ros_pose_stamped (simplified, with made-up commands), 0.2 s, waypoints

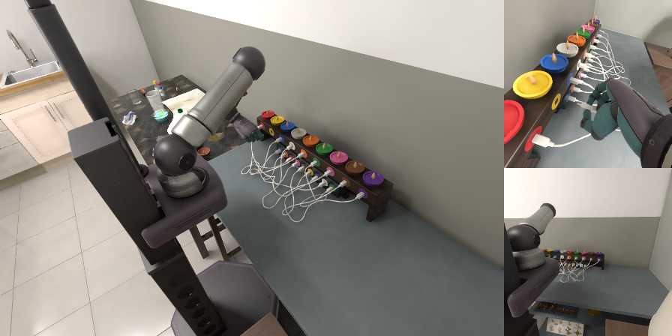R 470 227 113, 45 -2 -89, -3 -100 1, 1, tips 18 35 106, 19 58 108, 6 45 63, -10 42 56, -22 41 51. Base. Camera -40 -634 801, 35 67 -65, 82 -55 -13
pose: {position: {x: 0.4696, y: 0.2272, z: 0.1128}, orientation: {x: 0.972, y: -0.013, z: 0.234, w: 0.006}}
gripper: {position: 0.0015}
thumb: {thumb_x: 0.0177, thumb_y: 0.0348, thumb_z: 0.1065}
index: {index_x: 0.0187, index_y: 0.0580, index_z: 0.1083}
middle: {middle_x: 0.0064, middle_y: 0.0445, middle_z: 0.0630}
ring: {ring_x: -0.0103, ring_y: 0.0422, ring_z: 0.0562}
little: {little_x: -0.0218, little_y: 0.0411, little_z: 0.0509}
base: {forward: 0.0000, left: 0.0000, turn_left: 0.000}

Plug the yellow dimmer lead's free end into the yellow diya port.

pose: {position: {x: 0.4946, y: 0.2327, z: 0.1019}, orientation: {x: 0.972, y: -0.005, z: 0.236, w: 0.002}}
gripper: {position: 0.0000}
thumb: {thumb_x: 0.0209, thumb_y: 0.0582, thumb_z: 0.0904}
index: {index_x: 0.0235, index_y: 0.0353, index_z: 0.0910}
ring: {ring_x: -0.0105, ring_y: 0.0424, ring_z: 0.0560}
little: {little_x: -0.0212, little_y: 0.0407, little_z: 0.0511}
base: {forward: -0.0001, left: 0.0000, turn_left: 0.000}
